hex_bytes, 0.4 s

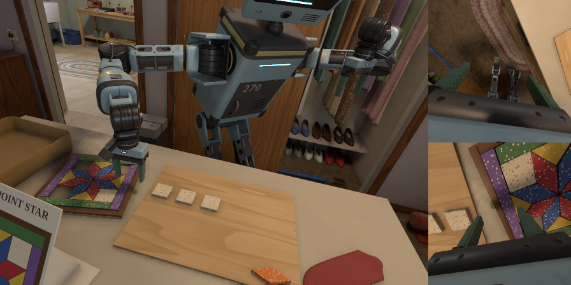R -211 519 591, -1 100 0, -99 -1 16, 67. L 526 251 848, 0 100 0, -85 0 -52, 110. Base. Camera 1362, 6 53 85, 99 -11 0

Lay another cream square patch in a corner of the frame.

7B03FE88480480E8A463A800800800800800800000800800800
